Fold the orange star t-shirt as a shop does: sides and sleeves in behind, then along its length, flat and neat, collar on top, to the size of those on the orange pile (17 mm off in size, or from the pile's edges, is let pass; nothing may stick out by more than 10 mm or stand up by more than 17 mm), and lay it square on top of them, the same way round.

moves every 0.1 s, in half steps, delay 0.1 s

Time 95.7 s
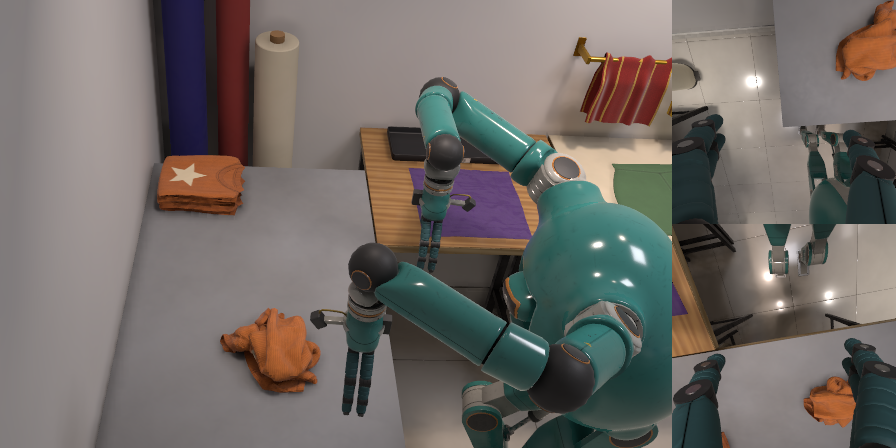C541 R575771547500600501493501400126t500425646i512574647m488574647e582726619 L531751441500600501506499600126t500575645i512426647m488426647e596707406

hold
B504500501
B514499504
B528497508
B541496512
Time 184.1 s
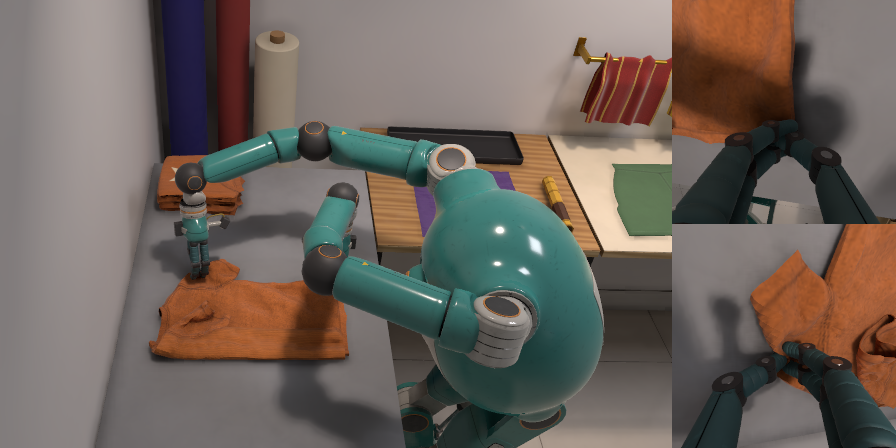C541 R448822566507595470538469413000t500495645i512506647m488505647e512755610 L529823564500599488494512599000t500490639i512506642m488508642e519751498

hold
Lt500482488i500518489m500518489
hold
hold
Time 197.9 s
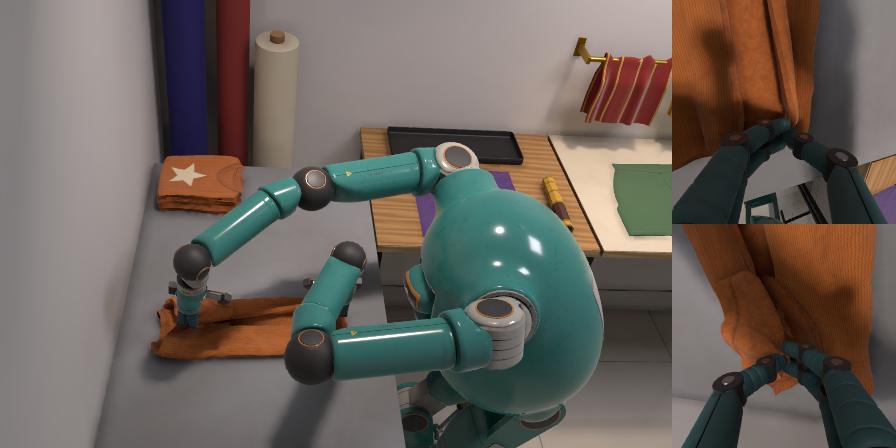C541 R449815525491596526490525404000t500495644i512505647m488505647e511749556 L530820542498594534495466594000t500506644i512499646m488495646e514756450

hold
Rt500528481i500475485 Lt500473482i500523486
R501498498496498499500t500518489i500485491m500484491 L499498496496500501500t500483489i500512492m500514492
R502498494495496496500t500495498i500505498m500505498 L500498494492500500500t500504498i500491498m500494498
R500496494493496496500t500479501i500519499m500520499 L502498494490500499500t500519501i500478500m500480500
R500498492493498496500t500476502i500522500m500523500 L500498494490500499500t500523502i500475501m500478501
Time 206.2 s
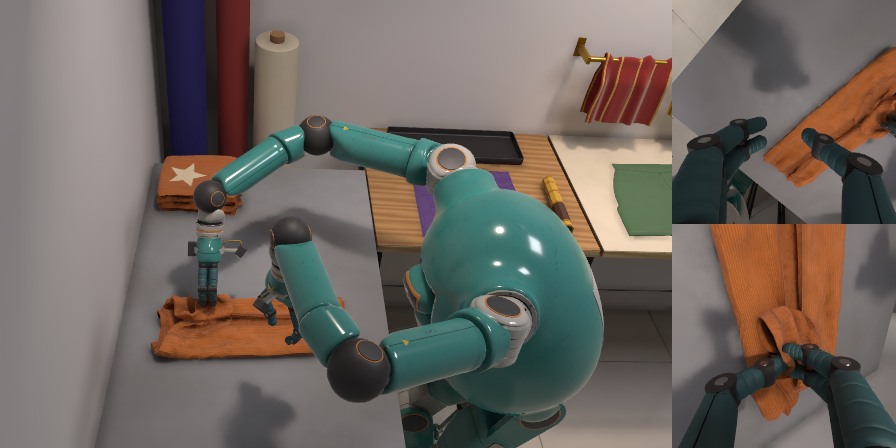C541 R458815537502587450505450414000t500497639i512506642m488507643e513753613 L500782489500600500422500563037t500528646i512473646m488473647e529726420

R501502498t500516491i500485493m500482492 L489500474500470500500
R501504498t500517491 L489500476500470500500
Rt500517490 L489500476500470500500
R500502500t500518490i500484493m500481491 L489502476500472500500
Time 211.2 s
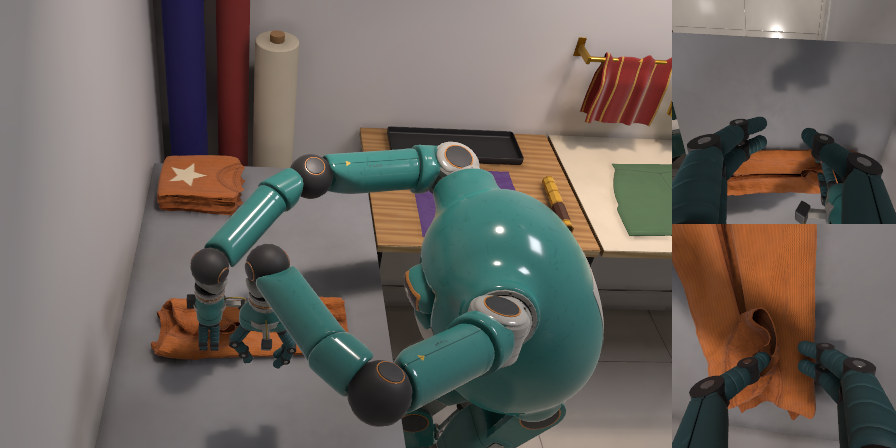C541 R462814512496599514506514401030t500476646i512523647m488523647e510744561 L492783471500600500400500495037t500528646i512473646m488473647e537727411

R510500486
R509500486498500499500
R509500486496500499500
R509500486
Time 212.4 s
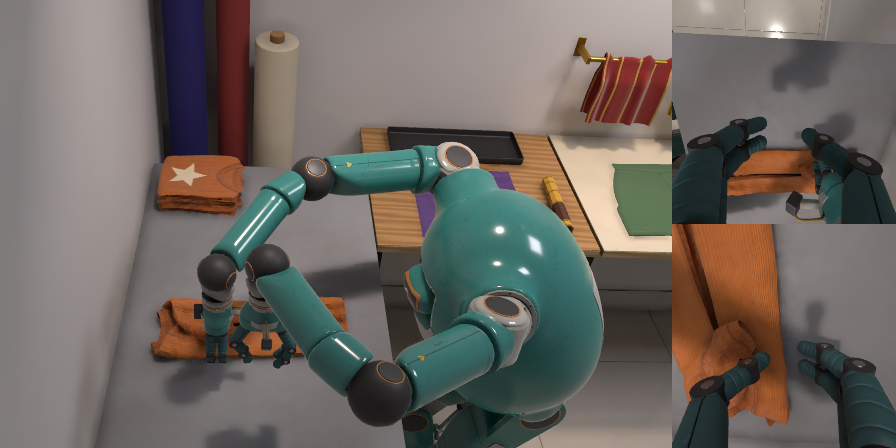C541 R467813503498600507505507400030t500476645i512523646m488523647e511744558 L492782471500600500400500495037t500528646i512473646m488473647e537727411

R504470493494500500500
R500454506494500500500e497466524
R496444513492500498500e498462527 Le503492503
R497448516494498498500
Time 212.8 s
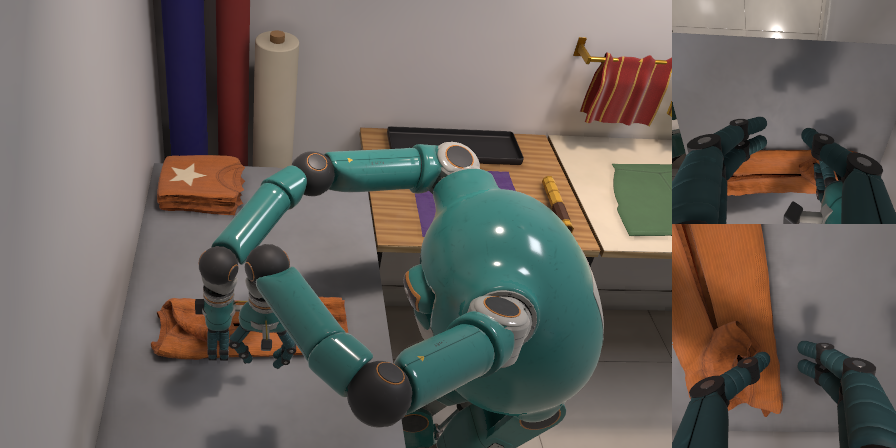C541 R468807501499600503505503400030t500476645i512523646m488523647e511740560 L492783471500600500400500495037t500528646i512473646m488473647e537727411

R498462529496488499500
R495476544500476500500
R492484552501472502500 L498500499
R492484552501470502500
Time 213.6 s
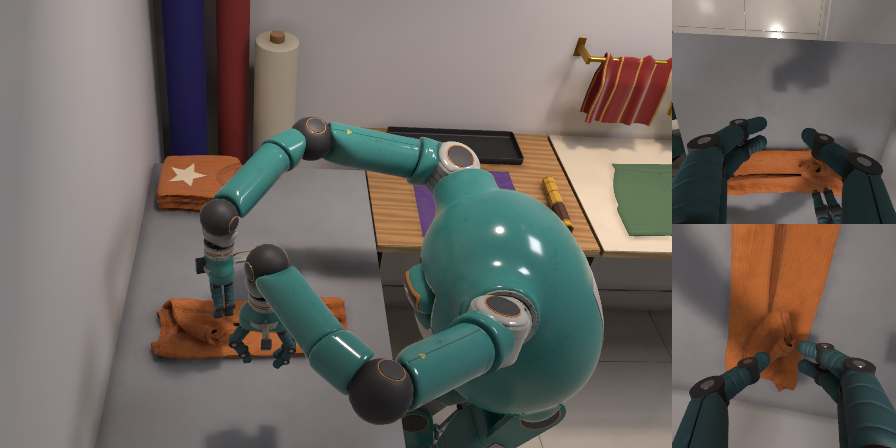C541 R466795519498600500536501407030t500476645i512523646m488523647e509732580 L492782471500600500400500495037t500528646i512473646m488473647e537726411

R495484551501470502500
R495484551501472502500
R492482552502472501500
R492484552502470501500
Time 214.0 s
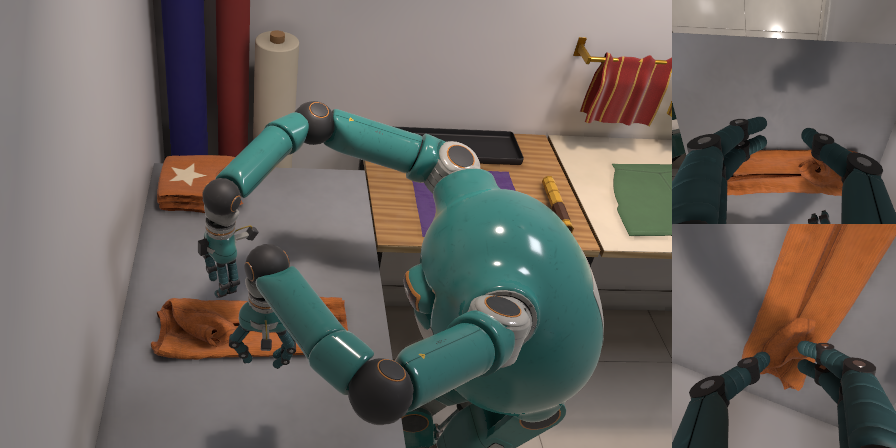C541 R465791530495600500556503417030t500476645i512523646m488523647e510729590 L492782471500600500400500495037t500528646i512473646m488473647e537726411

R492484552499470502500
R494484548499474502500
R498490529502484501500
R500498508
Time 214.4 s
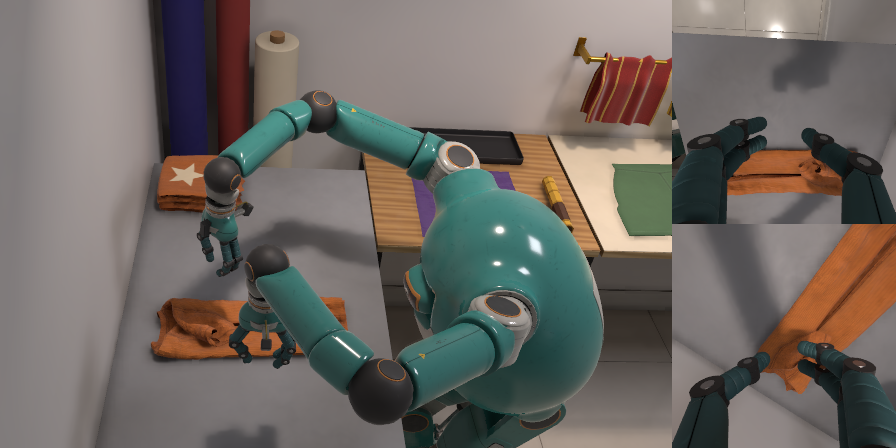C541 R463788541494600499573504431030t500476645i512523646m488523647e512728600 L492782471500600500400500495037t500528646i512473646m488473647e537726411

hold
hold
R526510504497490495500t500504500i500496500m500496500e507496519 L513514521501500496500t500495500i500503500m500504500
R550520507495480490500t500505500m500495500 L526528544505498491500i500504500m500505500
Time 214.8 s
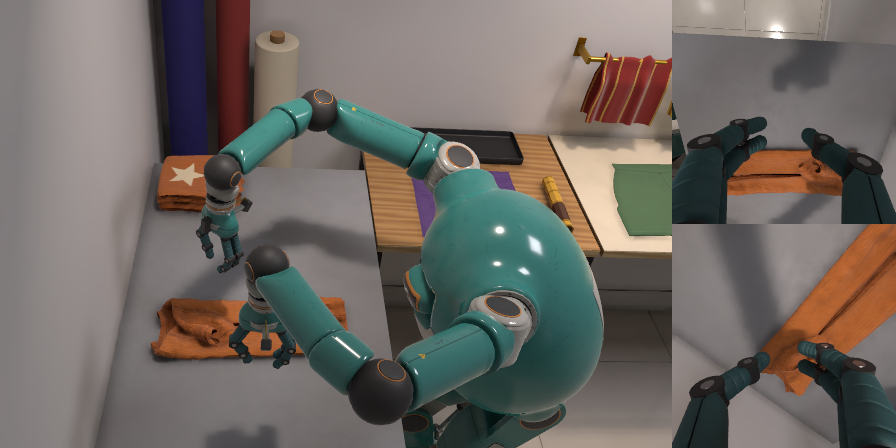C541 R463788542495600500575504434030t500476645i512523646m488523647e513728601 L492782471500600500400500495037t500528646i512473646m488473647e537726411

R560524510493476488500t500505500i500496500m500495500 L532534552505498489500t500495500i500504500m500505500
R560526508493474488500t500505500i500496500m500495500 L530532551505500489500t500495500i500504500m500505500
R561526506493474489500t500505500i500496500m500495500 L529532549505500489500t500495500i500504500m500505500
R561524506493476489500t500505500i500496500m500495500 L529532549505500489500t500495500i500504500m500505500
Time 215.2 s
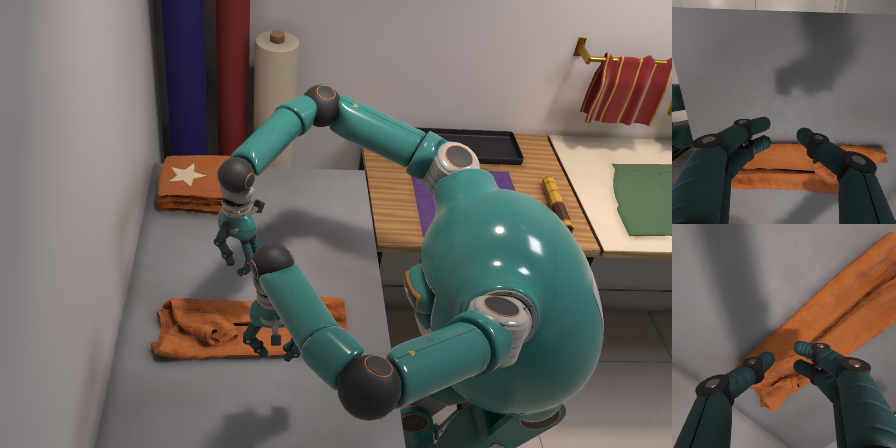C541 R475793544503600496585495447019t500482645i512518646m488517647e514730608 L498789481507600503400508494026t500522646i512478646m488479647e533728415

R560524508493476488500t500505500i500496500m500495500e508514528 L531532549505500489500t500495500i500504500m500505500
R559526506493476488500t500504500i500496500m500496500e508512523 L531532549506498487500t500495500i500504500m500505500
R559526506493476488500i500496500e508514523 L531534549506498487500t500495500i500504500m500505500
R560526508493474488500t500503499i500498499m500498499e506518521 L529534549507500490500t500495500i500504500m500505500
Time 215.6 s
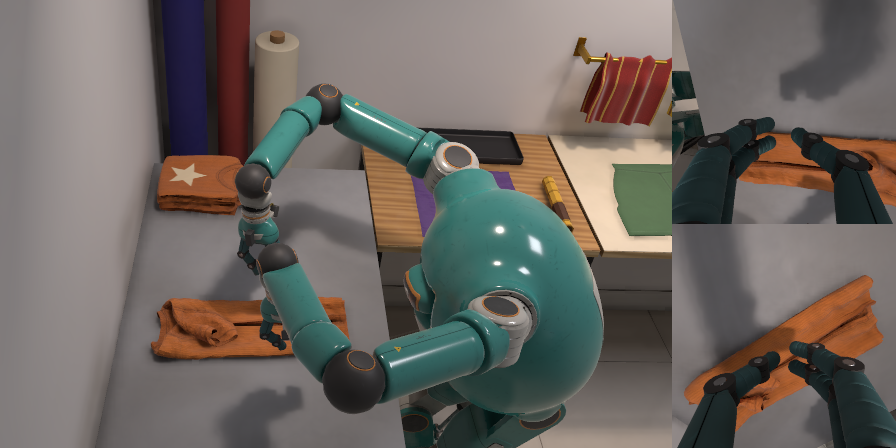C541 R489798545512599492592486465008t500488645i512513646m488511647e517733615 L505796492516598507402517494015t500516646i512482646m488485647e528732420

R558524507493474488500t500507497i500496498m500495498e507514519 L531532549507500490500t500497500i500504500
R559524506493476488500t500500501i500498500m500499500 L531532549505498489500i500504500
R561526506493476488500t500498501m500501501 L531532549505498489500i500504500
R561526506493474488500 L531534549505500489500t500497498i500501499m500502499
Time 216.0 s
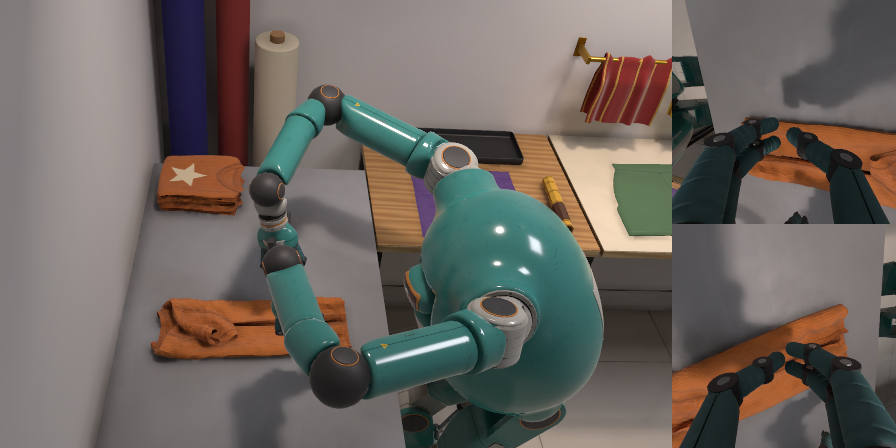C541 R502804546523597490596476484000t500492644i512510645m488508646e518737620 L512803503524596511403525494006t500511646i512487646m488489647e523737426

R558526507493474488500 L529532549505500489500t500499500i500502500m500501500
R555524506495478490500 L526530546505500489500t500501500
R534514504498486493500 L516518528
L506506508
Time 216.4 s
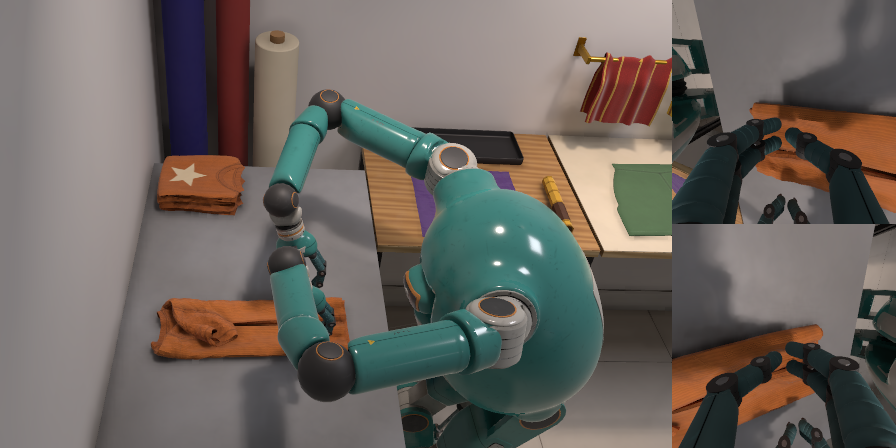C541 R515810548533594491594467503003t500489645i512510646m488510647e519741623 L519811514532593515406533495003t500510645i512489646m488490646e519744433

R501500498
hold
L500500500
hold
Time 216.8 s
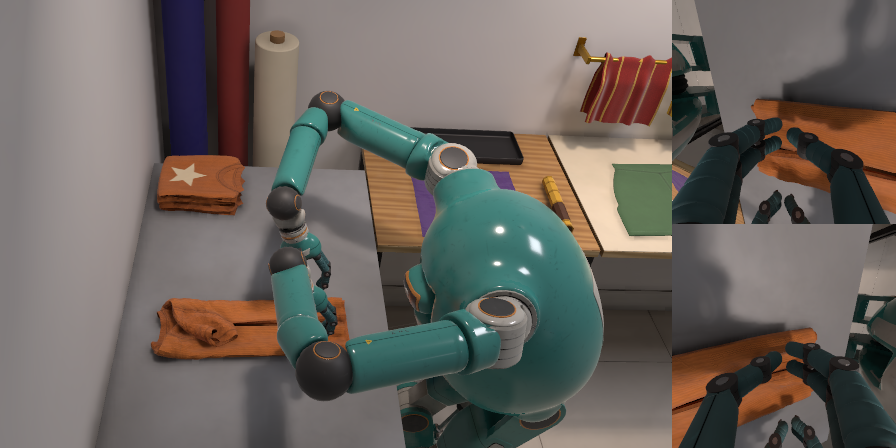C541 R517810548534594492594466505003t500489645i512510646m488510647e519742622 L520811515533593515406534495004t500512645i512490646m488490647e518744434

R500508500 L500508500
R501524498e498504499 L499524502
R501534498 L501534504
R499536498 L500536506
R501532498 L499530504e496510507
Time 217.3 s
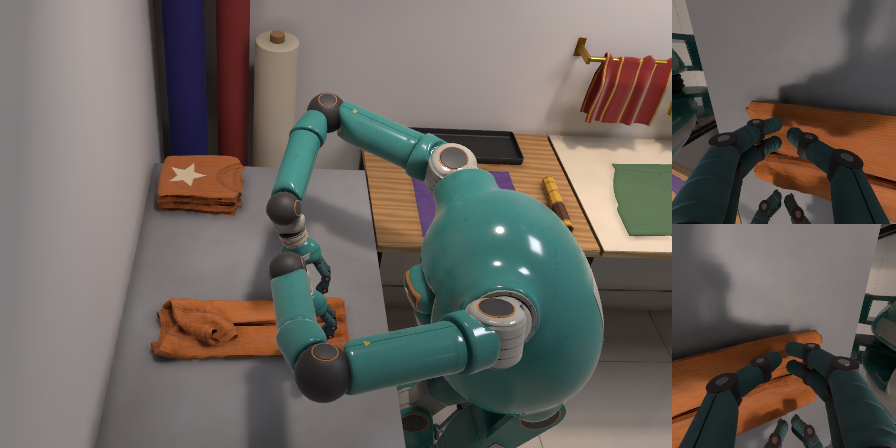C541 R517815548534594492594466505003t500489645i512510646m488510647e518743622 L520816516533593515406534495004t500512645i512490646m488490647e518747434

R501522498 L499522502
R500512500 L500512500
R500508500 L500508500
R502512501 L500510500
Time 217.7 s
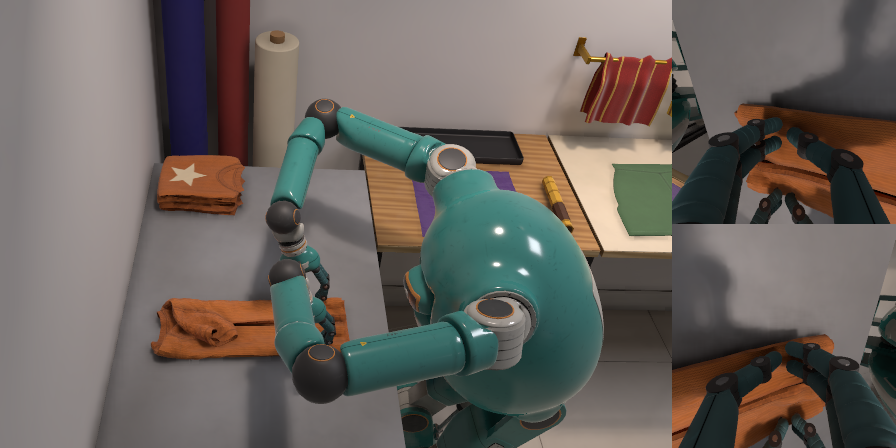C541 R517820547534594492594466505003t500489645i512510646m488510647e518747621 L520821516533593515406534495004t500512645i512490646m488490647e517749436

R500512500 L500512500
R500508500 L500508500
L500504500
Rt500498501 L500502500501500498500
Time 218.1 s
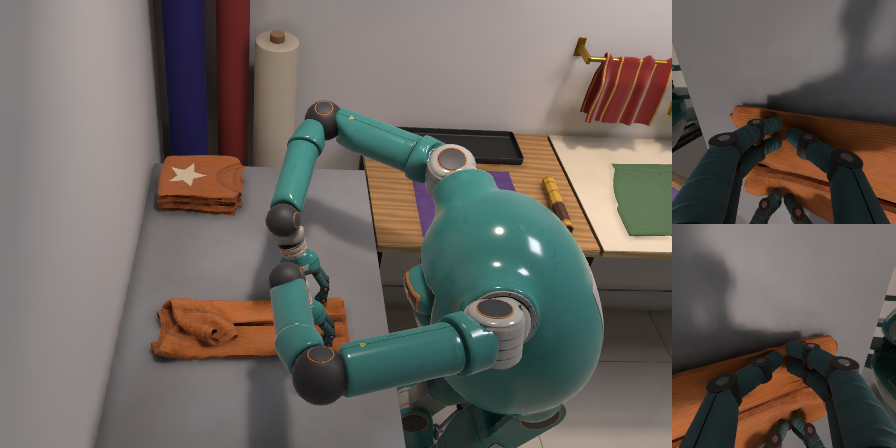C541 R517822547534594492594466505002t500490645i512510646m488510647e517748621 L520823516532593515406534495003t500511645i512490646m488490647e517750436

Lt500501501
Ri500500501 L502502501
R506502502t500497502 L508502500t500502502
R516502503498500499500 L518502501
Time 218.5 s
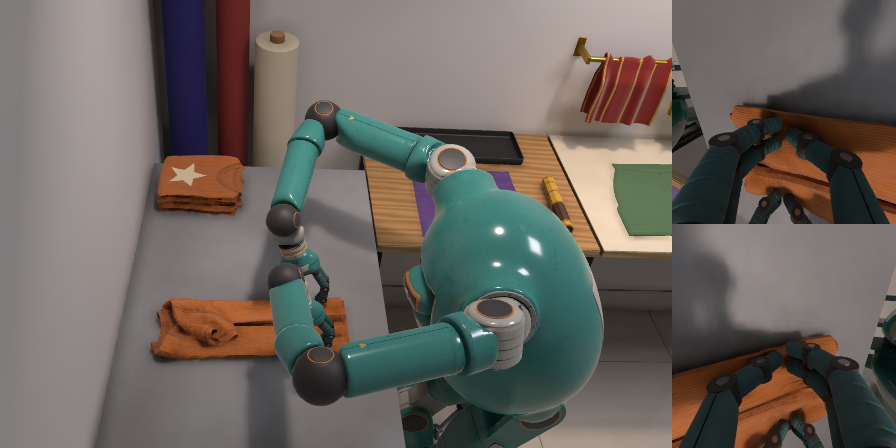C541 R517822547534594492594466505002t500490645i512510646m488510647e517748621 L520823516533593516406534495002t500510645i512490646m488490647e517750436

R526504504 L524502503
R528504504t500497501 L529504502
R528504504e503494503 L529504502
R530504505 L527504502
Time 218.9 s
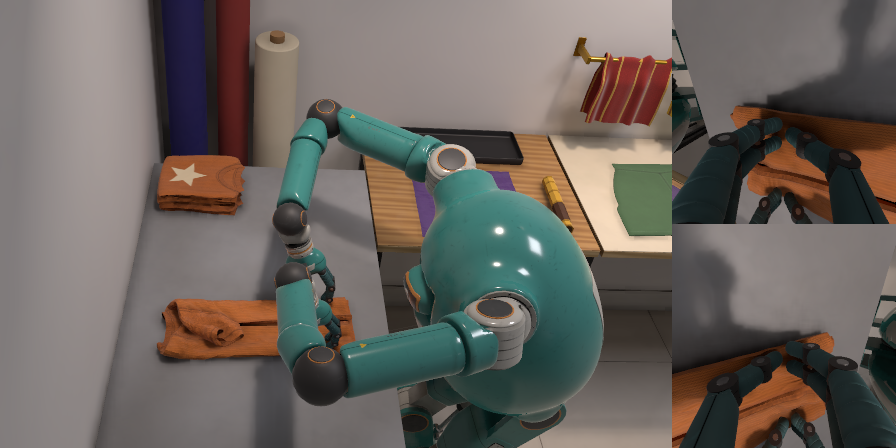C541 R521821548534594491594467505003t500490645i512510647m488510647e518748623 L524823517533593516406534495003t500510645i512490646m488490647e517750435

R528504504t500497501 L529504502t500503501
R528504504 L530504503
R528504504 L529504502
R528504504 L529504502
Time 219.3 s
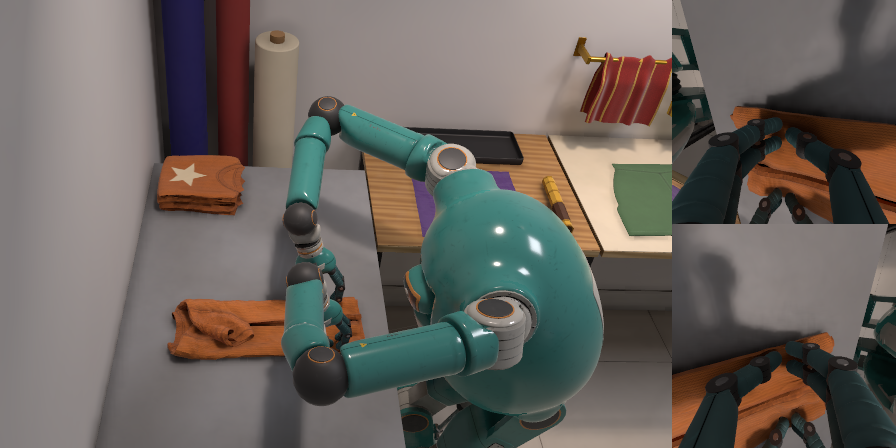C541 R526822549534594491594467505004t500489645i512510647m488510647e519746624 L529823517533593516406534495003t500510645i512490646m488490647e517750435

R530504503 L529504502t500503501
R530504503 L529504502
R528506504 L529504502
R528506504 L529504502
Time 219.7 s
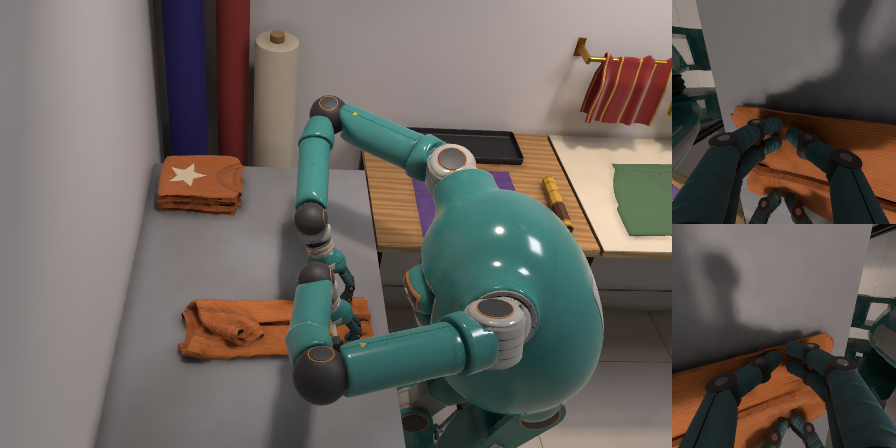C541 R532822549534594491594467505004t500489645i512510647m488510647e520747625 L535823518533593516406534495003t500511645i512490646m488490647e517750436

R530504505 L529504502
R530504505 L529504502
R528504504 L529504502
R528504504e501496502 L529504502t500503502
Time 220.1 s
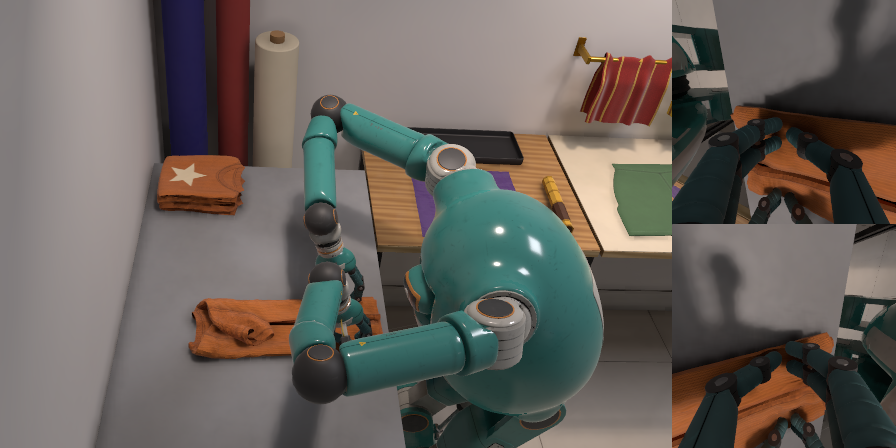C541 R537822550534594491594467505004t500489645i512510647m488510647e521747626 L540823518533593516406534495004t500511645i512490646m488490647e517750436

R524504503t500498502 L522504503
hold
hold
hold
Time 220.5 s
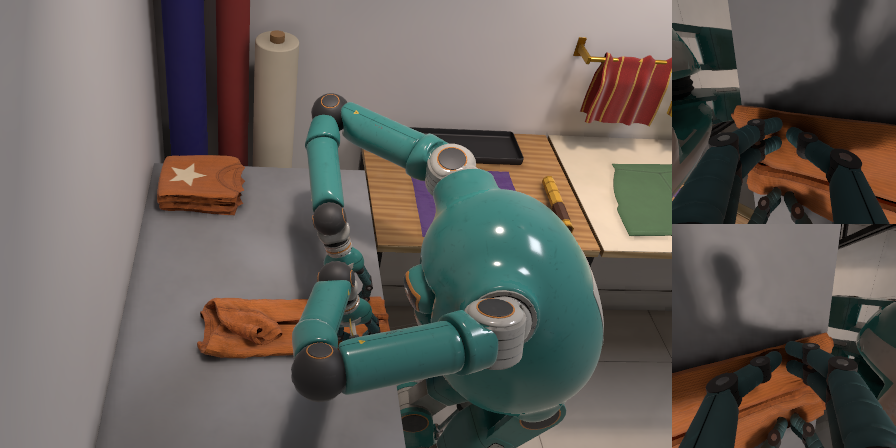C541 R541822550534594491594467505003t500489646i512510647m488510647e521746627 L544822519533593516406534495004t500511646i512490646m488490647e517750437

Rt500497501 L504504499t500503501
R504506501
R510506503501500496500 L511506499
R518504503 L516506501
R522504503500500494500 L520504502
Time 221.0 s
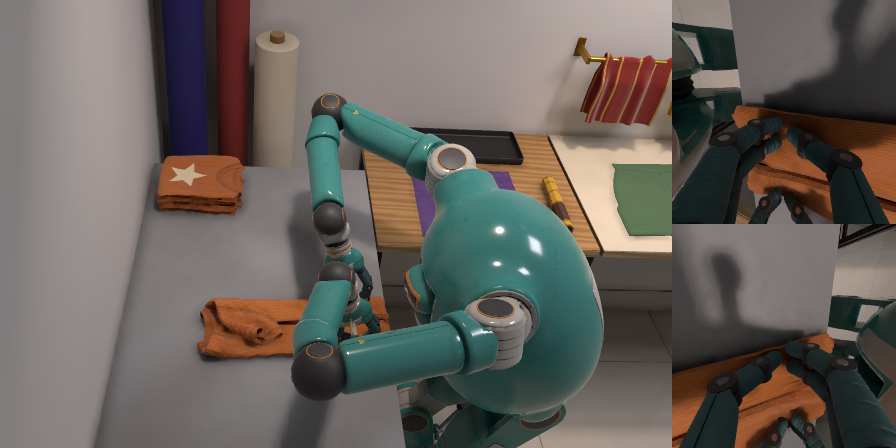C541 R542822550534594491594466505003t500489646i512510647m488510647e521746627 L545822519533593516406534495004t500511646i512490646m488490647e517750437

R524506503500500494500 L520504502
R522504505502500494500t500497501 L521504500e498498506
R522504505502500494500t500496501 L521504500e498496506
R522504503500498494500 L520504502
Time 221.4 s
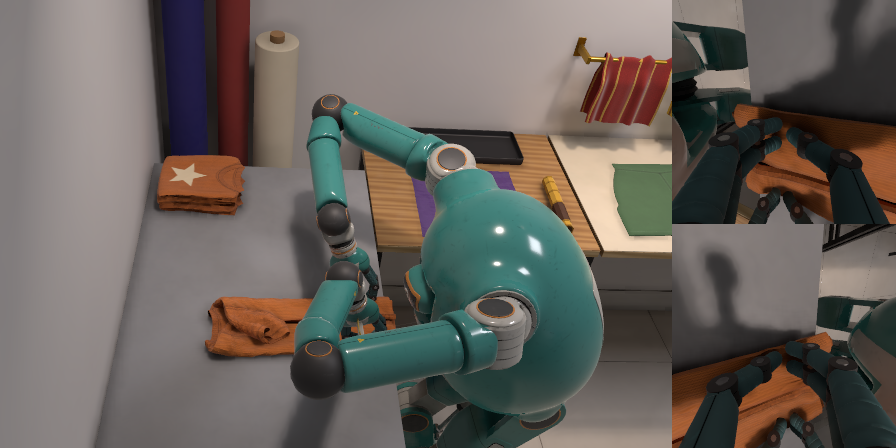C541 R546822551537592492593463505003t500489645i512510647m488510647e521747627 L549822519533593515406534495004t500511646i512490646m488490647e516750438

R520504502500498494500 L518504501
R512496502 L511496499
R504486501 L502488499
R498482501 L496482499t500501501
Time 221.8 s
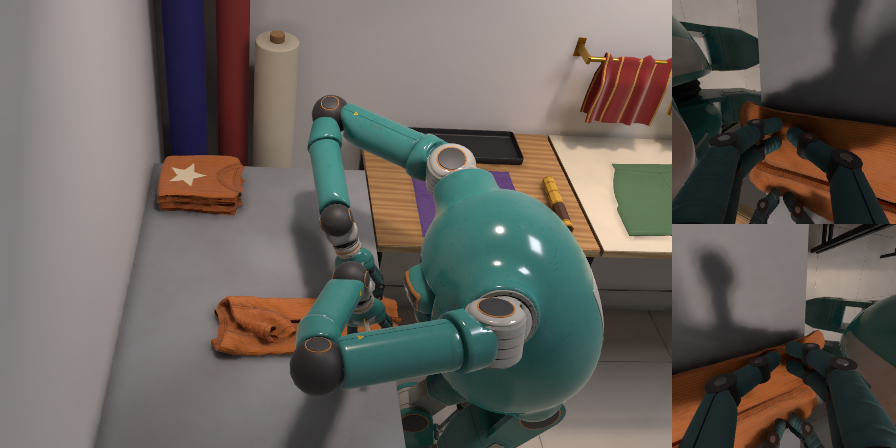C541 R549821551540591492591460505005t500487646i512510647m488510647e522747627 L552822520533593515406534495005t500512646i512490646m488490647e516749440

R496480501t500501500 L494480498t500499500
R496488499t500503499 L497488497t500498499
R498496499
R500500500 L500500500
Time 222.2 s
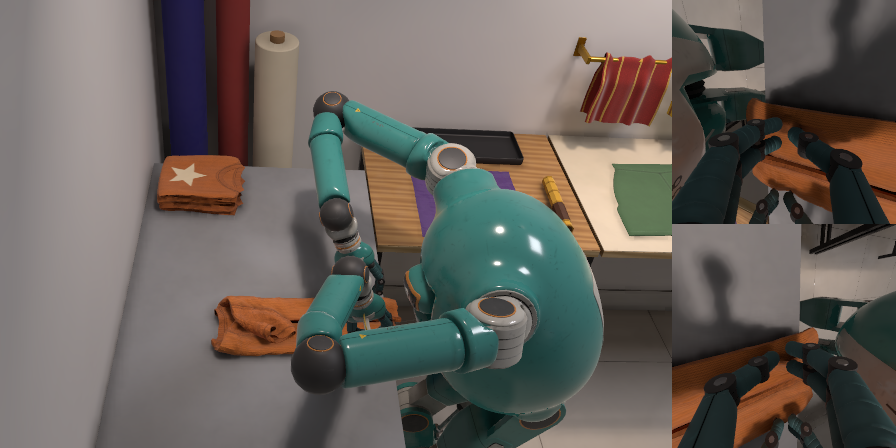C541 R549818551540591492591460505006t500487646i512510647m488510647e522745628 L551819519533593515406534495005t500513646i512490646m488490647e516747439

hold
R500500500t500497500i500504500m500504500 L499498502t500504500i500496500m500495500
R498492499t500488500i500513499m500513500 L498492499t500512500i500487500m500487500
R492482500t500480500i500520500m500520500 L492482498t500520500i500480500m500479500
R475470499499502504500t500483500i500518500m500518500 L476472495501500502500i500482500
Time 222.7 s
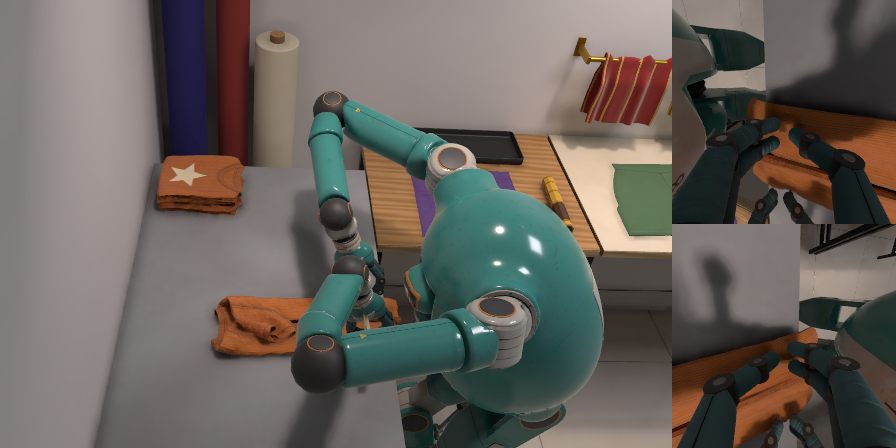C541 R549817551541591492591460505012t500484646i512514647m488514647e522745628 L551818519533593515406534495013t500516646i512486646m488486646e516746438

R457462497498502508500 L461464490502498507500m500489500
R451460497497500510500 L453460490500498506500i500495500
R449460497497500510500e508470507 L451458489500500506500t500502500
R449460497498502508500e507470504 L451460489500500506500
